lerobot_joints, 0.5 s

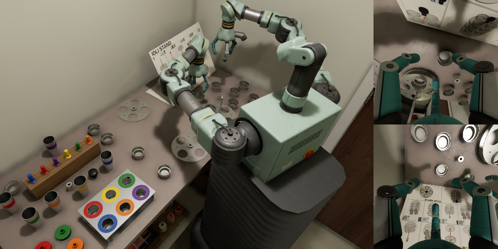R joints 105 28 -100 61 -115 116 83, 619 -241 209, -1 1 -100, -1 100 1, 74, tips 0 -45 146, 39 23 147, -39 22 147. L joints 88 1 -85 63 -132 114 -1, 568 -40 104, 0 0 -100, 90 -43 0, 73, tips 0 45 147, 39 -22 146, -39 -22 147. Torso joints 355. Base. Camera -311 625 969, 57 -40 -72, -54 -84 4
{"right_j1.pos": 105.4, "right_j2.pos": 28.3, "right_j3.pos": -100.3, "right_j4.pos": 61.3, "right_j5.pos": -114.8, "right_j6.pos": 115.6, "right_j7.pos": 83.4, "right_grip.pos": 52, "right_thumb_x.pos": 0.0, "right_thumb_y.pos": -44.5, "right_thumb_z.pos": 146.4, "right_index_x.pos": 39.0, "right_index_y.pos": 22.6, "right_index_z.pos": 146.8, "right_middle_x.pos": -38.9, "right_middle_y.pos": 22.2, "right_middle_z.pos": 146.6, "left_j1.pos": 88.2, "left_j2.pos": 0.9, "left_j3.pos": -85.2, "left_j4.pos": 63.0, "left_j5.pos": -131.8, "left_j6.pos": 114.3, "left_j7.pos": -1.0, "left_grip.pos": 52, "left_thumb_x.pos": 0.0, "left_thumb_y.pos": 44.8, "left_thumb_z.pos": 146.9, "left_index_x.pos": 38.5, "left_index_y.pos": -22.2, "left_index_z.pos": 146.3, "left_middle_x.pos": -38.6, "left_middle_y.pos": -22.2, "left_middle_z.pos": 146.6, "t1.pos": 355.0, "forward.pos": 0.0, "left.pos": 0.0, "turn_left.pos": 0.0}

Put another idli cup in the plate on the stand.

{"right_j1.pos": 105.8, "right_j2.pos": 27.6, "right_j3.pos": -100.9, "right_j4.pos": 58.1, "right_j5.pos": -114.8, "right_j6.pos": 115.6, "right_j7.pos": 80.8, "right_grip.pos": 52, "right_thumb_x.pos": 0.0, "right_thumb_y.pos": -45.6, "right_thumb_z.pos": 146.4, "right_index_x.pos": 39.3, "right_index_y.pos": 22.8, "right_index_z.pos": 146.8, "right_middle_x.pos": -39.1, "right_middle_y.pos": 22.5, "right_middle_z.pos": 146.6, "left_j1.pos": 85.9, "left_j2.pos": -5.9, "left_j3.pos": -85.7, "left_j4.pos": 53.4, "left_j5.pos": -132.2, "left_j6.pos": 110.8, "left_j7.pos": -1.8, "left_grip.pos": 52, "left_thumb_x.pos": 0.0, "left_thumb_y.pos": 44.8, "left_thumb_z.pos": 146.9, "left_index_x.pos": 38.9, "left_index_y.pos": -22.3, "left_index_z.pos": 146.4, "left_middle_x.pos": -38.9, "left_middle_y.pos": -22.4, "left_middle_z.pos": 146.6, "t1.pos": 355.0, "forward.pos": 0.0, "left.pos": 0.0, "turn_left.pos": 0.0}
